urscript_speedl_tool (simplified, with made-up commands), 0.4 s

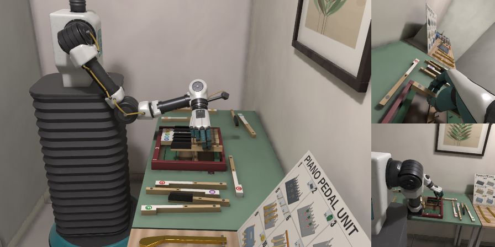R 89 579 1063, 11 98 -18, -6 -17 -98, 8, tips 15 36 124, 24 59 125, 6 59 125, -10 43 56, -22 42 51. Base. Camera 665, 1 42 91, 100 -2 0

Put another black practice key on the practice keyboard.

speedl(in_tool([-0.002, -0.004, 0.015, 0.00, 0.00, -0.02]), a=5)
rq_move(255)
set_thumb([0.000, 0.000, 0.000])
set_index([0.000, 0.000, 0.000])
set_middle([0.000, 0.000, 0.000])
set_ring([0.000, 0.000, 0.000])
set_little([0.000, 0.000, 0.000])
set_base([0.000, 0.000, 0.000])
